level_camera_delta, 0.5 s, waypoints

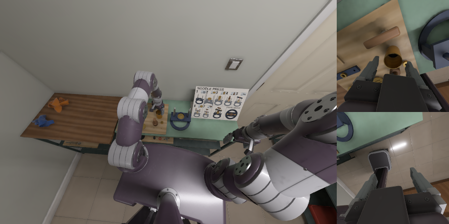R 357 600 171, 0 100 0, 97 0 -23, 94. L -84 828 516, 0 100 -1, 78 -1 -62, 76. Camera 932, 0 85 52, 100 0 0

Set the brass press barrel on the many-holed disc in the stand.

R500500500 L500529500500500500500
